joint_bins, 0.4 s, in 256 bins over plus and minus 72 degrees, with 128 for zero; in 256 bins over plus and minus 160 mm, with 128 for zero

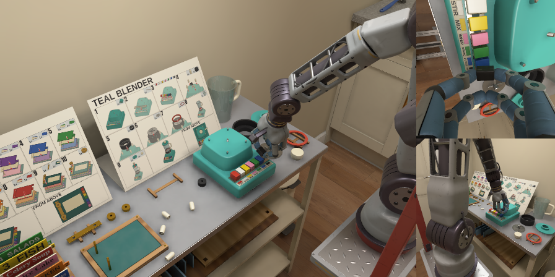R joints -22 5 135 -30 33 51, 700 85 114, 27 -19 -95, 96 -5 28, 21, tips 18 -18 146, 18 18 146, -18 6 143, -18 -7 143. Torso joints 314. Base. Camera 139 881 924, 56 -54 -63, -68 -73 2

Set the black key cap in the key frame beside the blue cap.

132 129 131 122 122 127 12 128 126 129 128 132 130 128 131 129 128 125 129 128 128 128 128
